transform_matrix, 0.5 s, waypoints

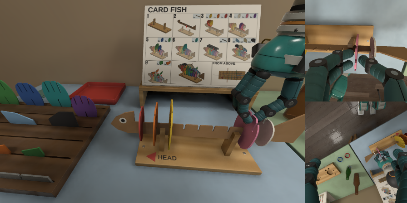R 316 -196 485, 0 0 -100, 0 100 0, 126, tips 0 -75 146, 12 74 147, -12 74 147. L 471 -25 122, -5 4 -100, 42 -91 -6, 8, tips 0 13 145, 12 -12 146, -12 -13 147. Base. Head 32 32. Camera 184 47 283, 72 44 -53, 52 -85 0
right matrix: -1.000 0.001 0.004 0.316 0.001 1.000 -0.001 -0.196 -0.004 -0.001 -1.000 0.485; gripper: 0.126; thumb: 0.000 -0.075 0.146; index: 0.012 0.074 0.147; middle: -0.012 0.074 0.147
left matrix: 0.908 0.415 -0.053 0.471 0.418 -0.908 0.044 -0.025 -0.030 -0.062 -0.998 0.122; gripper: 0.008; thumb: 0.000 0.013 0.145; index: 0.012 -0.012 0.146; middle: -0.012 -0.013 0.147
base: 0.000 0.000 0.000
head: 0.552 0.560

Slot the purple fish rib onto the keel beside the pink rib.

right matrix: -1.000 0.001 0.004 0.317 0.001 1.000 -0.001 -0.196 -0.004 -0.001 -1.000 0.484
left matrix: 0.908 0.415 -0.053 0.472 0.418 -0.908 0.044 -0.025 -0.030 -0.062 -0.998 0.139; gripper: 0.010; index: 0.012 -0.013 0.146
head: 0.550 0.558
